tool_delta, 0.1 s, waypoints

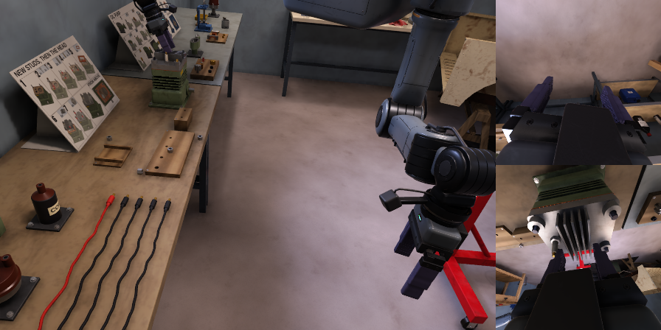R -290 442 1460, 41 91 -1, 4 0 100, 55. L 324 481 408, -11 99 -6, -26 -9 -96, 94. Base. Camera 673, 5 57 82, 100 -8 0

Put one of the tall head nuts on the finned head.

R492497489500498501500 L500500500 B500500500
